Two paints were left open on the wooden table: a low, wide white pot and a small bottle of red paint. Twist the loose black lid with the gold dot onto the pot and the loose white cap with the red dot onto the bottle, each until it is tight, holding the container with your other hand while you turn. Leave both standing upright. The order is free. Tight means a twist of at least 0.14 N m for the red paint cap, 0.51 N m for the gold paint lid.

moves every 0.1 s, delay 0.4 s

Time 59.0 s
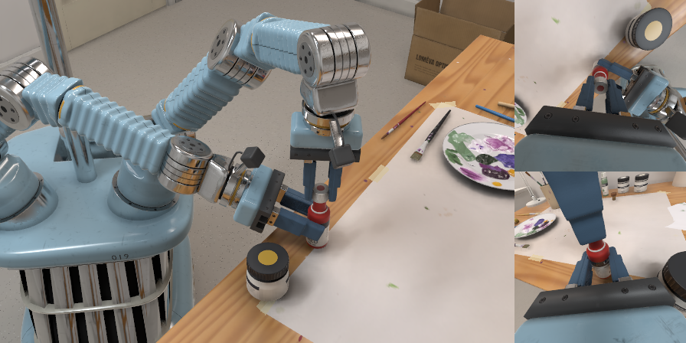C541 R527661405592531477475500403033e401633454 L524647406500600500400500507024e493624471

L500499501
L500500502
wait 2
L500500501
hold
L500500500
hold
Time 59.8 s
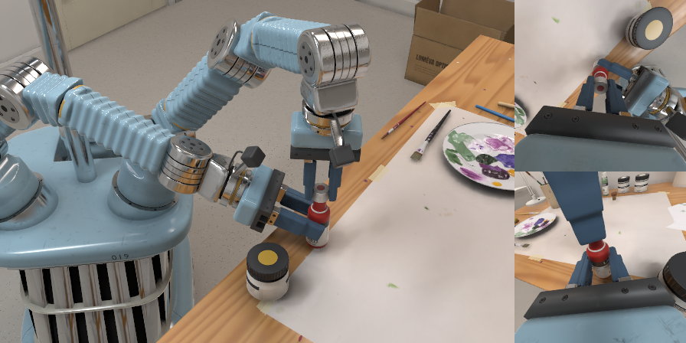C541 R527661405592531477475500403033e401633454 L525647406500600499400500507024e493623472

L499500500
hold
L498500501
hold
L499500502
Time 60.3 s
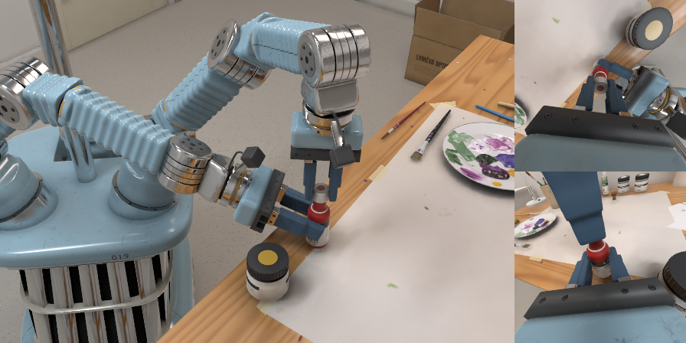C541 R527661405592531477475500403033e401633454 L525647406500600499400500507024e493624471

hold
L500500501
hold
hold
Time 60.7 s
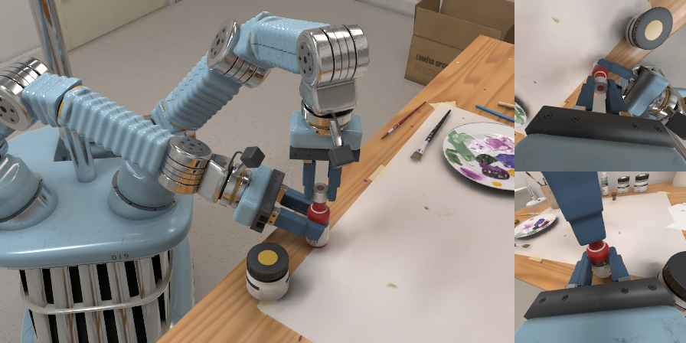C541 R527661405592531477475500403033e401633454 L524647406500600499400500507024e493623472

hold
hold
L500501501
hold
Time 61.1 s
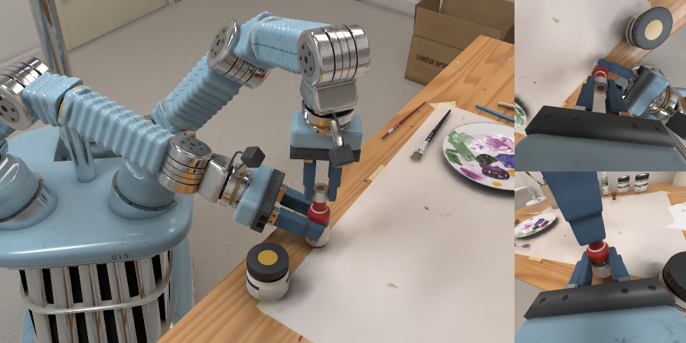C541 R527661405592531477475500403033e401633454 L524647406500600499400500507024e493623472

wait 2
L500501500
L500501499
L499501500
hold
L498501501
L499501502
hold
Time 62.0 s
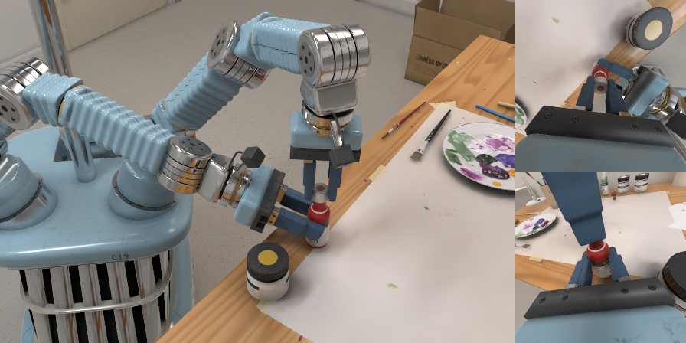C541 R527661405592531477475500403033e402633454 L524647406500600499400500507024e493624471

L500500502
L500501502
L501501502
hold
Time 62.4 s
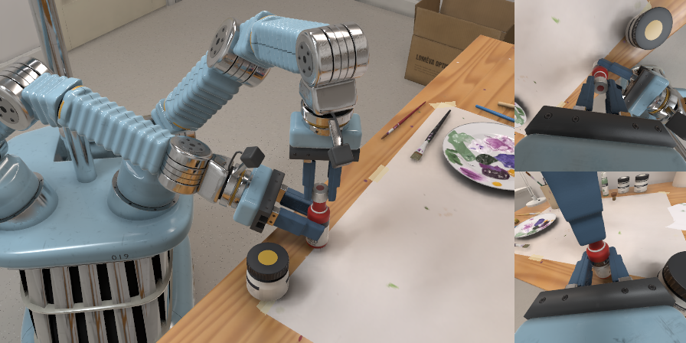C541 R527661405592531477475500403033e401633454 L524647406500600499400501507024e493623472

L502501500
hold
L500501499
L499501498
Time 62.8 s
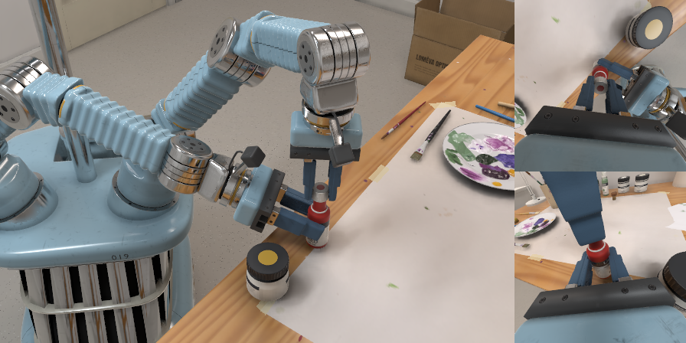C541 R527662405592531477475500403033e401633454 L525647407500600499400500507024e493623472

hold
L499501498
L498501498
L497501499
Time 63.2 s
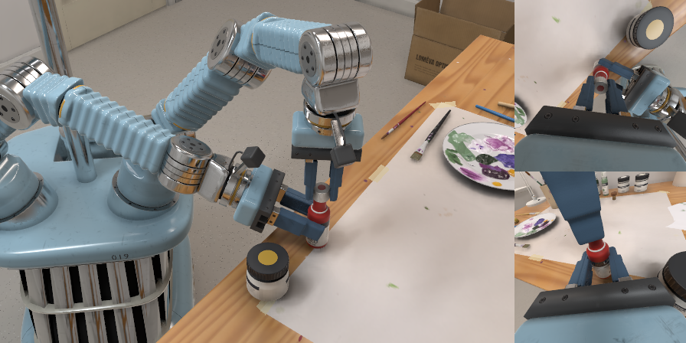C541 R527661405592531477475501403033e401633454 L525647406500600499400500507024e493624471

L496501500
hold
L499498501
L500499500500500500500
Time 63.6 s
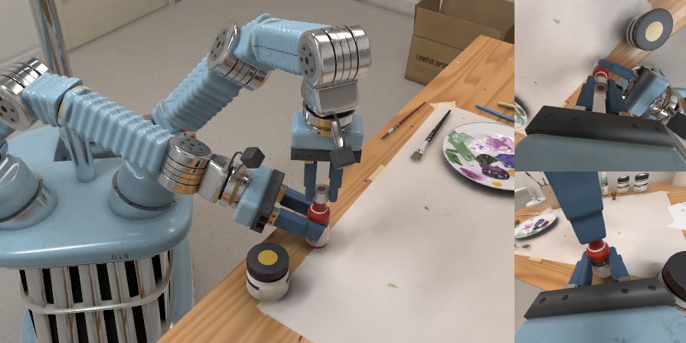C541 R527661405592531477475501403033e401633454 L524647406500600500400500507024e493624471

L500501500
L499501501
L499501501501500499500
L499501501
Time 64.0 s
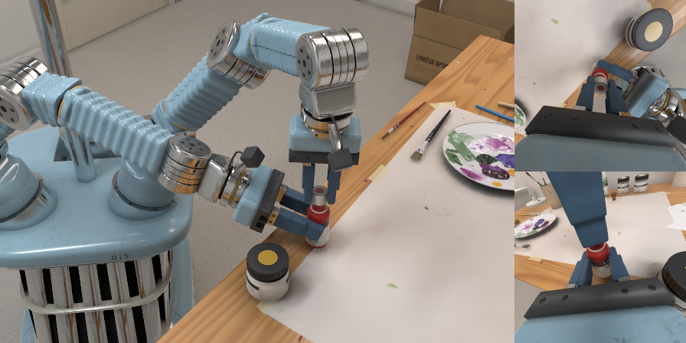C541 R527661405592531477475500403033e401633454 L524648406500600500400500507024e493624471

L499502501
L499501501
L499501501
L499501501
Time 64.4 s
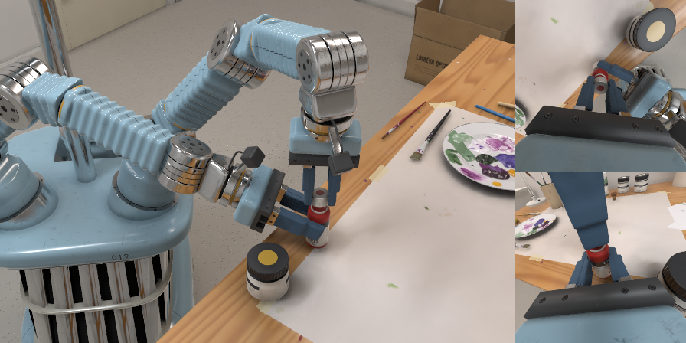C541 R527661405592531476475500403033e401633454 L524649406501600501400501507024e493624471

L499501501501500499500
L499502501
L499503501501500500500
L500503501
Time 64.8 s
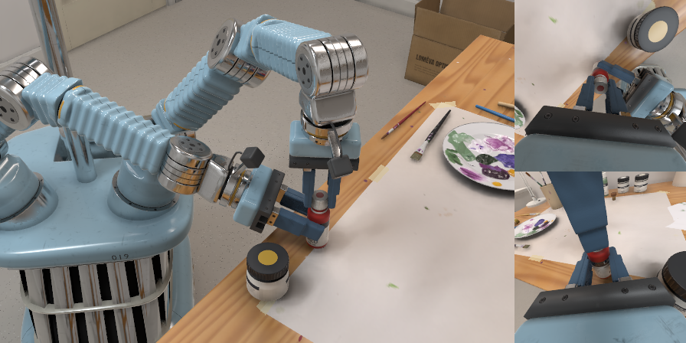C541 R527661405592531477475501403033e401633454 L524650406501600501400501507024e493623472

L500502500
L500501500500500500500
hold
hold
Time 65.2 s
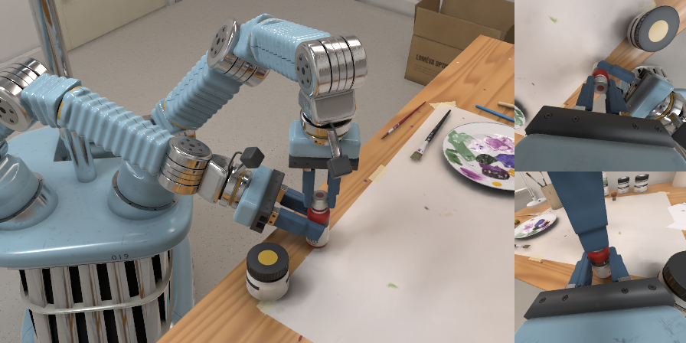C541 R527661405592531477475500403033e401633454 L524650406501600501400501507024e493623472

R499498501500500500500 L499498500
hold
hold
hold
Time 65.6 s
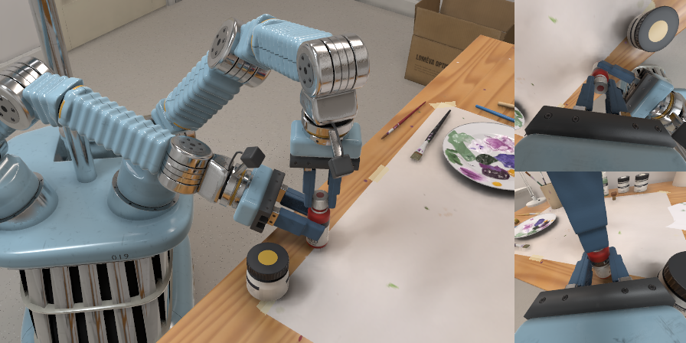C541 R527661405592531477475500403033e401633454 L524650406500600500400500507024e493623472

hold
L499499501500508500500
L499499501500522500500
L499499501500537500500
L499499501500548500500
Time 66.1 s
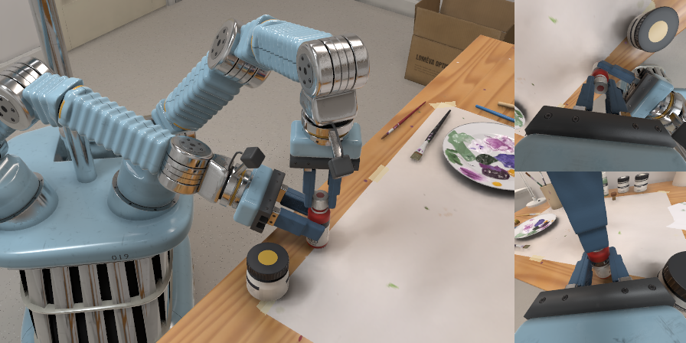C541 R527661405592531477475501403033e401633454 L524650406500600501400500507024e493623472

L498500500500554500500
L498499500500556500500
L498499500500557501500
L498499501500557501500
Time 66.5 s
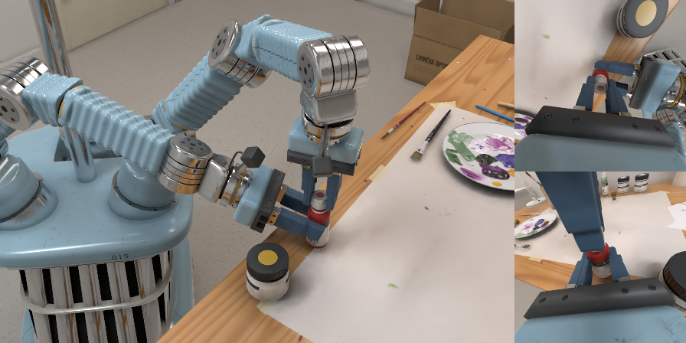C541 R527661405592531476475500403033e401633454 L525650406501600501413500550024e494624472

L498500501500557501500
L498499501500556501500
L498499500500557501500
L498499501500558501500
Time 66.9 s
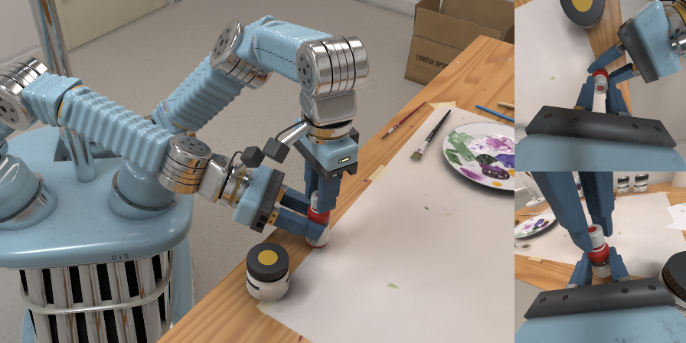C541 R527661405592531476475500403033e401633454 L525650406501600501475499597024e495624472

L498499501500557501500
L498499501500557501500
R499498500501500499500 L498500501501556501500
L498499501501557502500
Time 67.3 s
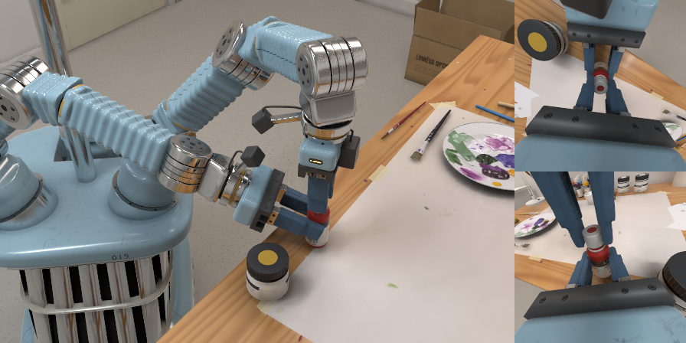C541 R527661405592531476475500403033e401633454 L525650406502600501552499586024e496625473

R500498499 L499499501501557502500
L499500501500557502500
L499500501500557501500
L499500501501557501500
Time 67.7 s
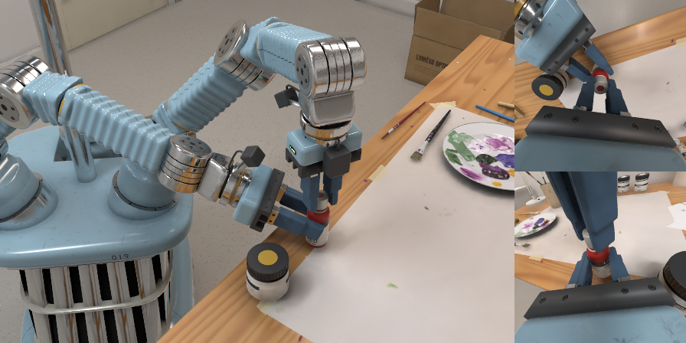C541 R527661405592531477475500403033e401632454 L524651406502600501597498523024e497625473

L499500501501556501500
L499500502501552501500
L500499502501545501500
L500499502501537501500
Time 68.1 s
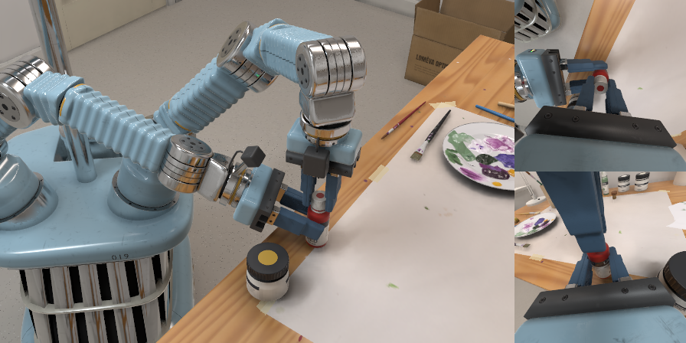C541 R527661405592532477475501403033e402633455 L524651405501600500584499446024e498626473

L500500502501530501500
R499498500 L500500502501526500500
L500500501501525500500
L500500501501521500500
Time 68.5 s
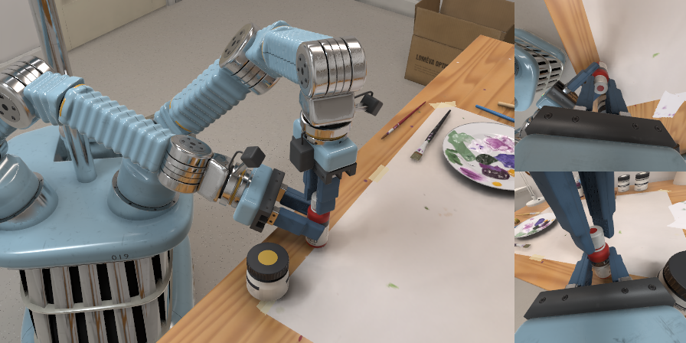C541 R527661405592532477475501403033e402633455 L524651405501600500533500406024e499627473

L500500502501515500500
R499498501500500500500 L499498501500495500500
hold
hold
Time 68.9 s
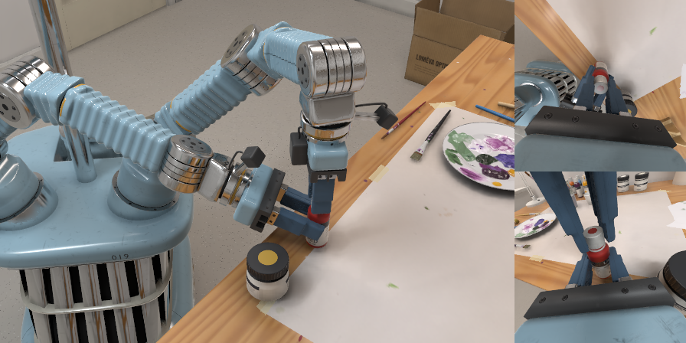C541 R527661405592532476475501403033e402633455 L524651406501600500500500400024e500628473

hold
hold
R499498501499501500530 L499498501500499500518
hold
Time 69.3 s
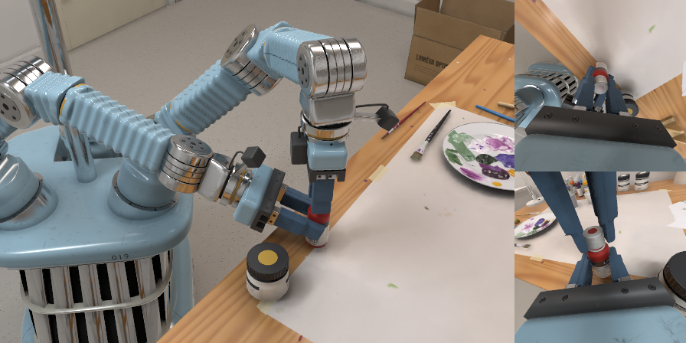C541 R527661405592532477476501403033e402633455 L524651405501600500504500400024e499627473

hold
hold
hold
hold
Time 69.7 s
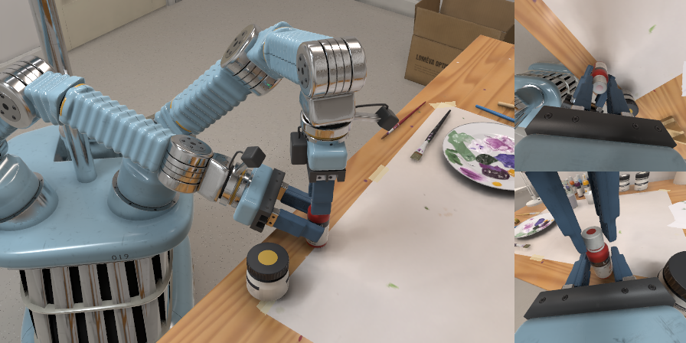C541 R527661405592532477475501403054e402633455 L524651406501600500504500400042e499627473

R496497501 L499496501
R489494503 L499488501
R480489506 L497480504e492497493
R470484508 L491475514e486488504
R465479510 L486475526e483480521
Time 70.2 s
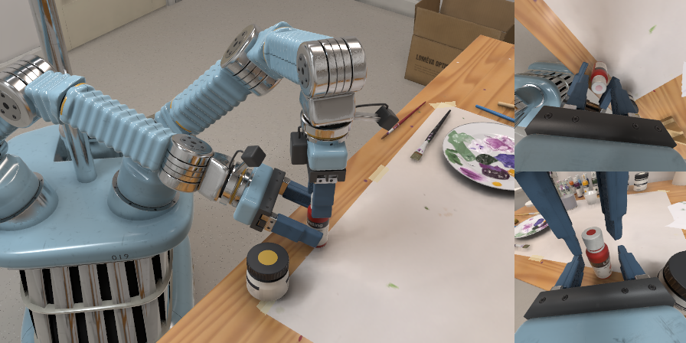C541 R527661405592532476475501403063e402632455 L524651406501600500505500400042e499627473

R462476510 L482479536
R465475510 L481485537
R470479508 L483489532
R479486506 L488493521
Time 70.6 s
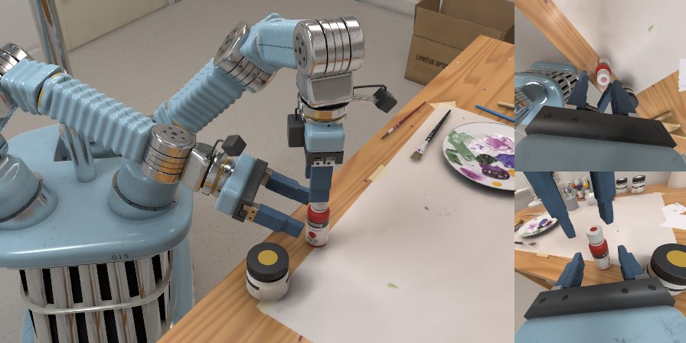C541 R516656408592531476474501403063e390624454 L521642411501600500504500400042e494623475

R490493503501500500500 L494496511
hold
L499498501
R499498501
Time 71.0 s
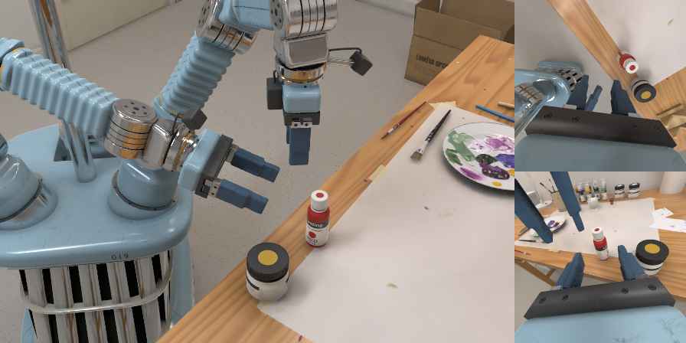C541 R505648411592531476475501403063e379616458 L515638423501600500505500400042e486615488

hold
hold
hold
L500498501
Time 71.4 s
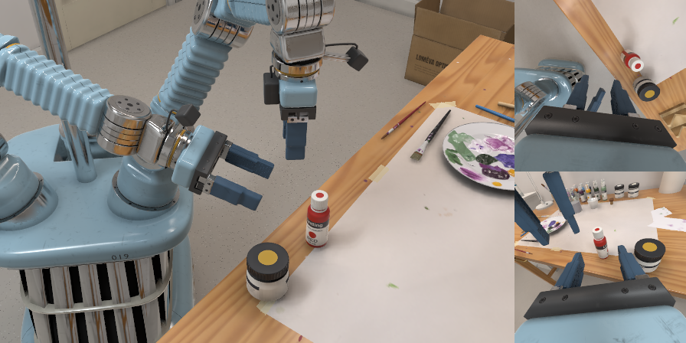C541 R504647411592532476475501403063e378616459 L515638424501600500505500400042e485614489

hold
hold
hold
hold
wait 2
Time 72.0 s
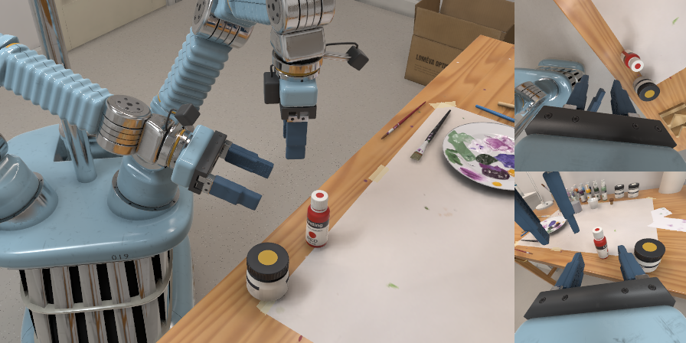C541 R504647411592532476475501403063e378616459 L515638424501600500505500400042e485614489

hold
hold
hold
hold
